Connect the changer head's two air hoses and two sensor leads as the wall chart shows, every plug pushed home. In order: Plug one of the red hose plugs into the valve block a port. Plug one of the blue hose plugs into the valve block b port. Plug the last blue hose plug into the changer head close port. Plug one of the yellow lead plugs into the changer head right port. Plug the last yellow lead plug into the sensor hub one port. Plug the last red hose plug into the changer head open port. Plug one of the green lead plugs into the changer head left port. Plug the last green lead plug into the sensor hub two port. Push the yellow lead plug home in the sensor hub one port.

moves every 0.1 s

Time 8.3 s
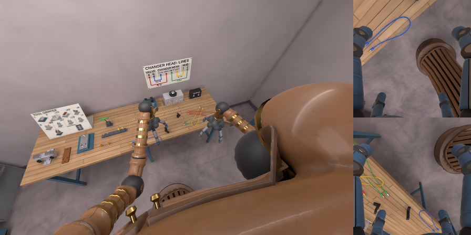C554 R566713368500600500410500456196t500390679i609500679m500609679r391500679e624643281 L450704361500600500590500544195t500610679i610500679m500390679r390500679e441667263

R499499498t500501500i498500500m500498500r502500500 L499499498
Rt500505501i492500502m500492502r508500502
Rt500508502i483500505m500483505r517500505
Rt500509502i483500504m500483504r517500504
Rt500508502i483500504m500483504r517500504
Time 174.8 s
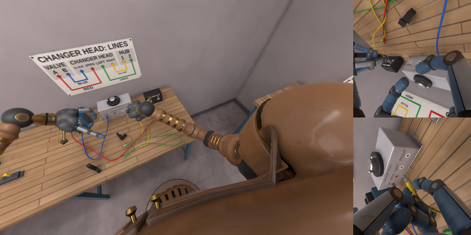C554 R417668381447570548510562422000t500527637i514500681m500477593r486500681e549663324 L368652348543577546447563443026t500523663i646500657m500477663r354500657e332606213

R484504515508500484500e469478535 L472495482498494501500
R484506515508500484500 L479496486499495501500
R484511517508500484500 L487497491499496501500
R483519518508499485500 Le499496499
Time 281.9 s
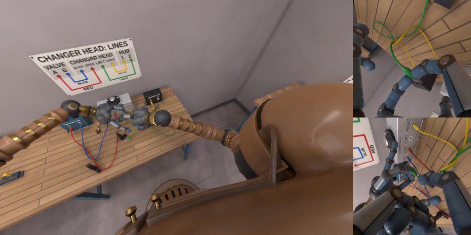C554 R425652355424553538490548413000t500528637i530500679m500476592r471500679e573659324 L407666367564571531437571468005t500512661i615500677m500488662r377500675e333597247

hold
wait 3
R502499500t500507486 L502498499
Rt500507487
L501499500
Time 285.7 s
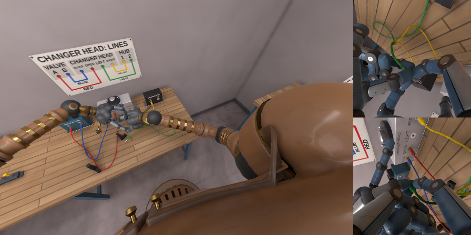C554 R409664363420549534496551414000t500528637i515501681m500476591r488500679e565658328 L408666367564571531437571468005t500512661i615500677m500488662r377500675e333597247

Lt500496497m500507495r498500499
Lt500501500m500499500r499500500
Lt500501500r501500500
Lt500502499m500499499
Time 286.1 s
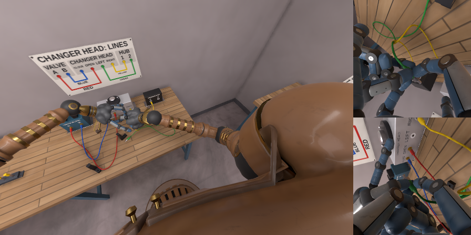C554 R409664363420549534496551414000t500528637i517501682m500476592r490500678e565658328 L408666367564571531437571468009t500514662i615500677m500486663r378500675e333597247

Lt500502499m500499499r503500502
Lt500506500i510500495m500494500r495500497
Lt500509501i517500491m500492500r485500490
Lt500506502i517500490m500493501r482500487
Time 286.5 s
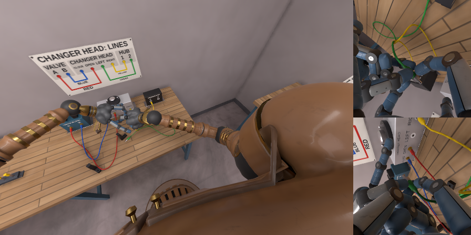C554 R409664363420549534496551414000t500528637i517501682m500476592r491500677e565658328 L408666367564571531437571468023t500522662i628500671m500480662r371500671e333597247

Li515500490
Li512500491r493500494
Li509500493r495500496
L500498499i506500495r495500496
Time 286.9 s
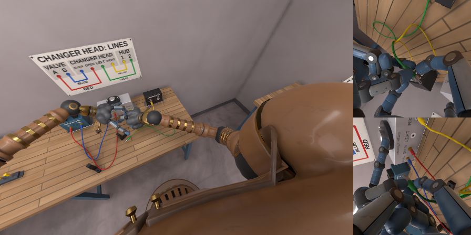C554 R409664363420549534496551414000t500528637i517501682m500476592r491500677e565658328 L408666367564571531437571468026t500523663i642500661m500477663r361500664e333597247

L493491496i504500497r491500492
L485483491i503500498r495500496
L475480485500498501500r496500496e492489481
L466481482500496501500i501500499r498500498e490485474
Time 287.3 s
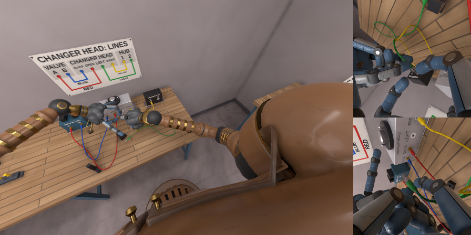C554 R409664363420549534496551414000t500528637i517501682m500476592r491500677e565658328 L399659362562571532437570467026t500523663i646500658m500477663r355500659e331594241

L461484479499493502500e490485470
R500500500500500499500 L459489478499491502500e492490468
R498500504502501496500 L458492477499491502500e493489466
R494501508505501492500 L458494477498491502500e495489469
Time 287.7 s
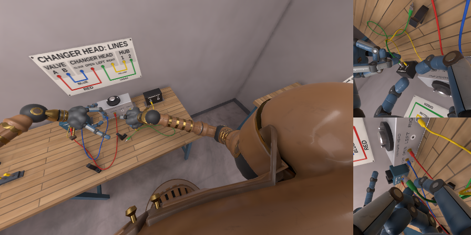C554 R408665365422552535497554416000t500528636i517501682m500476592r491500677e564657330 L379655353555574539440568458026t500523663i646500657m500477663r354500658e327587225

R490503511507501488500 L458494478498490502500e496489469
R488504514507502486500 L458494478498490502500e497488471
R487503515508503484500 L459494478498491502500e499491473
R487503515508503484500 L460494478498491502500e500491474
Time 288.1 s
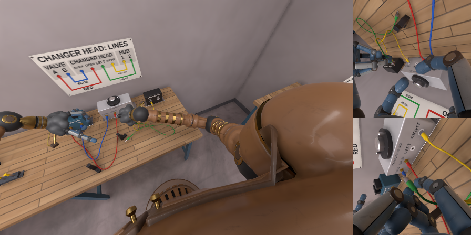C554 R403667372436563544508562422000t500528637i517501682m500476592r491500677e551650342 L360653343547576545445565447026t500523663i646500657m500477663r354500658e326582210

R487504515508502484500 L464495480498491502500e500490479
R487504515508502483500 L470496483498492502500e500491485
R486504516507503483500 L478496488498494502500
R486507516507503484500 L484497491499496501500
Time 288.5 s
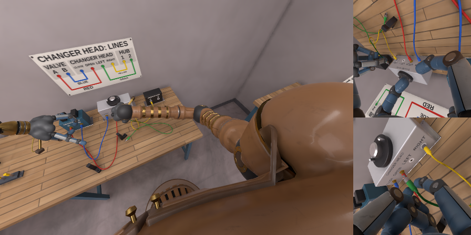C554 R397670379456572554523567429000t500528637i517502682m500476592r491500677e533638353 L347651337540579548450562439026t500523663i646500657m500477663r354500658e326577201

R486515517507503484500 L492498495
R487524516506503485500
R491531513504502491500
R496533509502501497500
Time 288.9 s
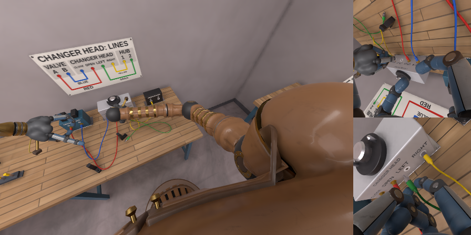C554 R392682387471574560532567433000t500528637i517502682m500476592r491500677e517631354 L346651336539579548451562439026t500523663i646500657m500477663r354500658e327577200

R499529505
R500522503 L502498499
R501511501
hold
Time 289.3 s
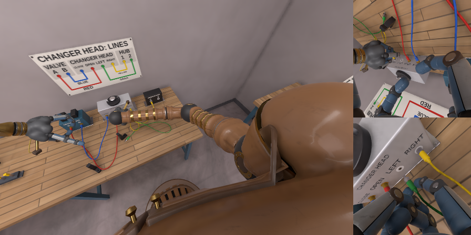C554 R391689388471574561532567433000t500528637i517502682m500476592r491500677e516634352 L345651336539579548451562439026t500523663i646500657m500477663r354500658e326577200

R502500499
hold
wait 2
L502498500
hold
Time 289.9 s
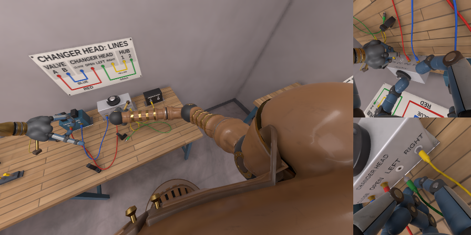C554 R391690388471574561532567433000t500528637i517502682m500476592r491500677e516634352 L346651336539579548451562439026t500523663i646500657m500477663r354500658e326577200

hold
hold
R499499501501504500500
R497500503501507500500
R495500503501508500500
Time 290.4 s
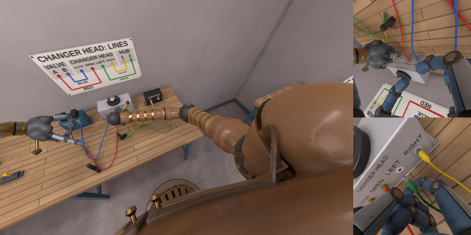C554 R390690389474574562529568432000t500528637i517502682m500476592r491500677e513634351 L345651336539579548451562439026t500523663i646500657m500477663r354500658e326577200

R496500503501508501500
R498499503501505501500
R499499504
R499498504
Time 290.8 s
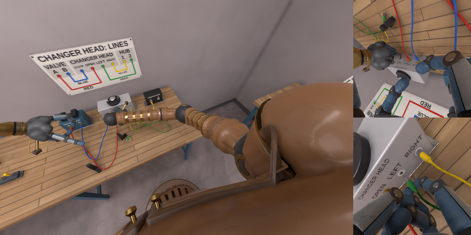C554 R389690391479573565523568431000t500528636i517502682m500476592r491500677e509633350 L346651336539579548451562439026t500523663i646500657m500477663r354500658e327577200

R499499503 L502499500
R500499502
hold
hold
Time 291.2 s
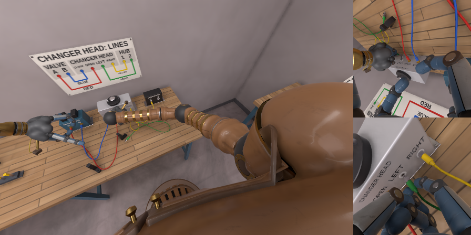C554 R388690392479573565523568431000t500528637i517502682m500476592r491500677e508633350 L346651336539579548451562439026t500523663i646500657m500477663r354500658e327577200

hold
R501499500
R500499502
R500498503
R500498503
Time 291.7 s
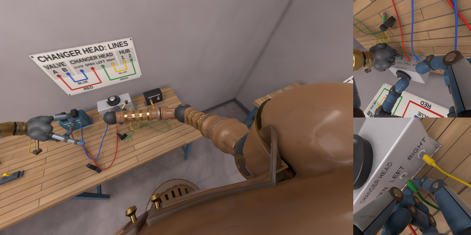C554 R388690392479573565523568431000t500528637i517502682m500476592r491500677e507632350 L346651336539579548451562439026t500523663i646500657m500477663r354500658e326577200

R499498504
R499498504
hold
R501499502
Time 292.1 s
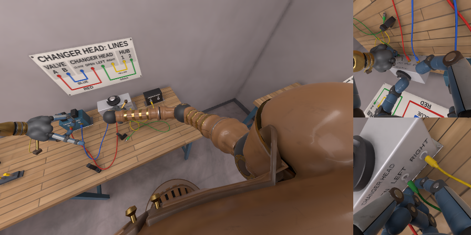C554 R387690394479573565523568431000t500528637i518504682m500476592r492501677e507632350 L346651337539579548451562439026t500523663i646500657m500477663r354500658e326577200

hold
hold
Rt500506487i505500501r493500501
Rt500506486i507500501
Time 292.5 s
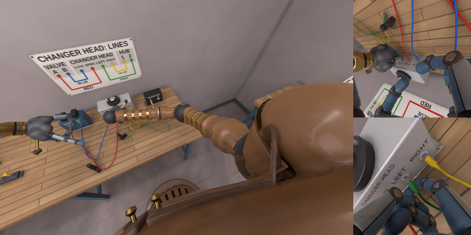C554 R387690394479573565523568431000t500528637i520504683m500476592r489501677e507632350 L346651337539579548451562439026t500523663i646500657m500477663r354500658e326577200

Rt500506485i507500501r493500501
R501499500i504499499r493500500
Ri503498499r493499500
Ri503497499r492499501
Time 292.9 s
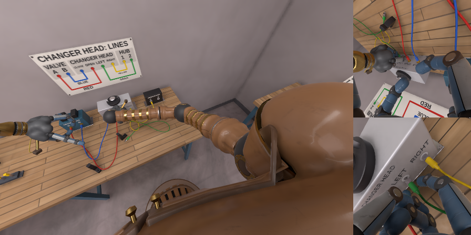C554 R387690394479573565523568431000t500527636i525502682m500476591r481501677e507632350 L346651336539579548451562439026t500523663i646500657m500477663r354500658e326577200

Ri501498499r493499502
Rt500507486i500499498
Ri499499498
Ri499499498
Rr498499501
Rr497499501
R502499499
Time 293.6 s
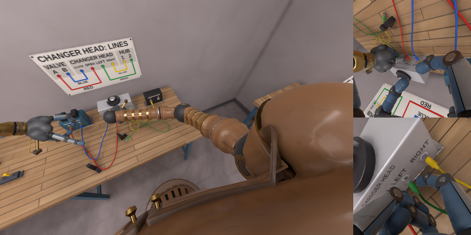C554 R387690394479573565523568431000t500528636i524500679m500476592r476500679e507632350 L346651336539579548451562439026t500523663i646500657m500477663r354500658e326577200

R504499496500496500500r497500501
R507499493499493499500r498501500
R509499492499492499500r500501500
R509499492499492500500t500507487r502501500
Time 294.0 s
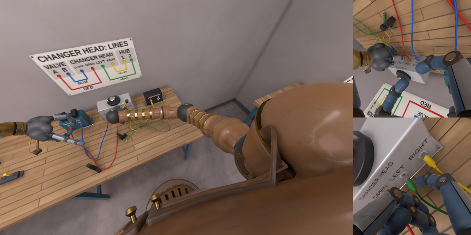C554 R389690391474574562530568433000t500528636i524500679m500476592r473500679e512633351 L346651336539579548451562439026t500523663i646500657m500477663r354500658e327577200

R506499495r502500500
hold
hold
Rt500506485
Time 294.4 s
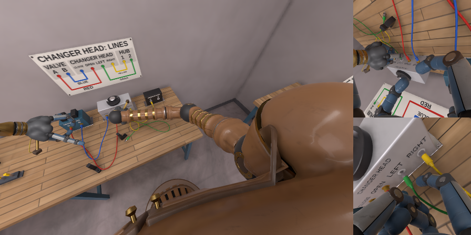C554 R390690390471574561532567433000t500528637i524500679m500476592r475500679e515634352 L346651336539579548451562439026t500523663i646500657m500477663r354500658e326577200

Ri493500500r507500500
hold
Ri493500500r507500500
Ri492500498r508500498
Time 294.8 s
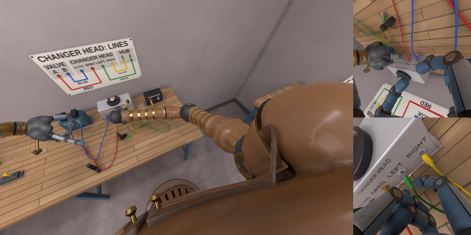C554 R390690390471574561532567433000t500527636i518500679m500476592r481500680e515633352 L346651336539579548451562439026t500523663i646500657m500477663r354500658e326577200

Rt500507486i491500497r509500497
Ri490500496r510500496
Ri490500496r510500496
Ri492500497r508500497
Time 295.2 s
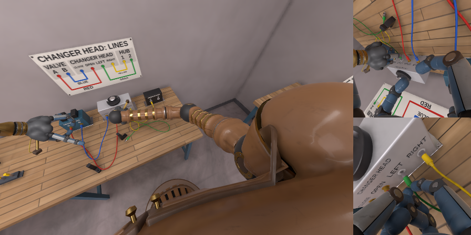C554 R390690390471574561532567433000t500528636i509500677m500476592r490500677e515633352 L346651336539579548451562439026t500523663i646500657m500477663r354500658e326577200

Ri490500496r510500495
Ri489500494r512500494
Rt500506488i487500492r513499492
Ri485499491r515499491
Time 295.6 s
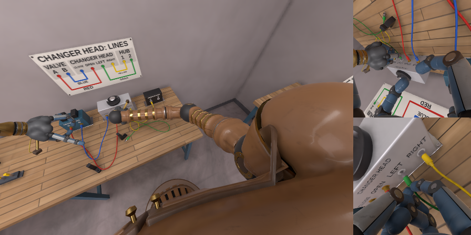C554 R390690390471574561532567433000t500528637i508500677m500476592r491500678e515634352 L346651336539579548451562439026t500523663i646500657m500477663r354500658e326577200

hold
hold
R502500501
R502500502
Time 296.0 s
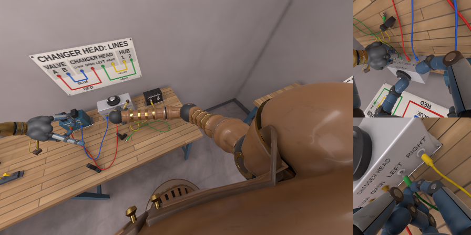C554 R390690390471574561532567433000t500528637i508500677m500476592r491500678e515634352 L346651336539579548451562439026t500523663i646500657m500477663r354500658e326577200

R501499503
R500499504
R499499505500500500500
R499499506
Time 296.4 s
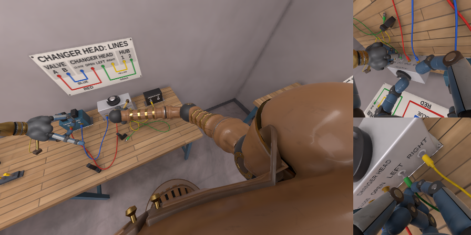C554 R390690391471574560532567433000t500528637i508503677m500476592r491502677e514633352 L345651337539579548451562439026t500523663i646500657m500477663r354500658e326577200

R499498508i493497496r509497495
R498498508t500507486i491494494r513494492
R498498509t500507485i489489493r515491491
R498498509t500507486i487489491r514490490
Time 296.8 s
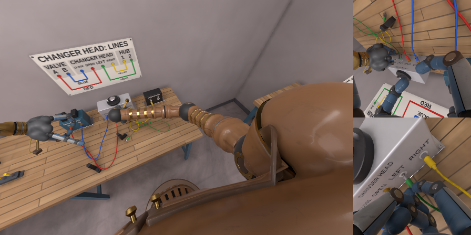C554 R389690393472575560533566433000t500528637i509504677m500476592r492503677e513632353 L345651337539579548451562439026t500523663i646500657m500477663r354500658e326578201

R499498509t500506488i485490490r514490490
hold
hold
hold
R500499506
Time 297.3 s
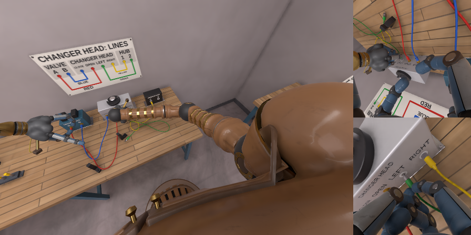C554 R389690393472575560533566433000t500528637i509504677m500476592r491502677e513632353 L345651337539579548451562439026t500523663i646500657m500477663r354500658e326578201

R501499504
R501499503
R501499502
hold
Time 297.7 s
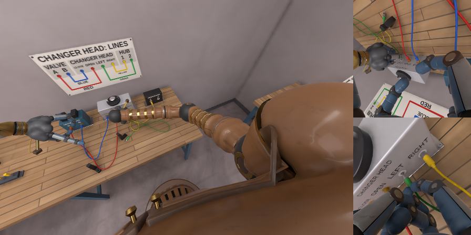C554 R389690392472575560533567433000t500528637i509500677m500476592r491498677e514633352 L345651337539579548451562439026t500523663i646500657m500477663r354500658e326578200

hold
hold
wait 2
Rt500507486i507500501r493500501
Rt500506488
